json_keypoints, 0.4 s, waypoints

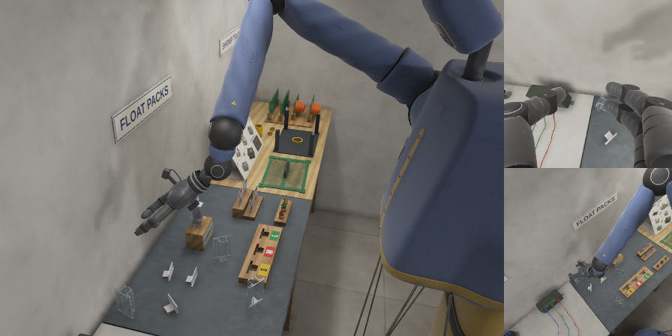R 806 160 374, 70 31 -64, 20 -95 -24, 60, tips 0 -46 177, 15 36 178, -15 36 178. Base. Camera 288 994 1103, 22 -84 -50, -96 -27 3
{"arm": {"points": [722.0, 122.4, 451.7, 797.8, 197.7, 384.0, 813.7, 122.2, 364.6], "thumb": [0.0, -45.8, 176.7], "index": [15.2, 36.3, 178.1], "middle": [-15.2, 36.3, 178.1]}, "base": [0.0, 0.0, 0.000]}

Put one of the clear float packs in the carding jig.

{"arm": {"points": [768.5, 161.0, 370.1, 846.6, 210.4, 287.2, 848.1, 147.2, 275.8], "thumb": [0.0, -36.1, 176.8], "index": [15.2, 33.5, 178.1], "middle": [-15.2, 33.5, 178.1]}}
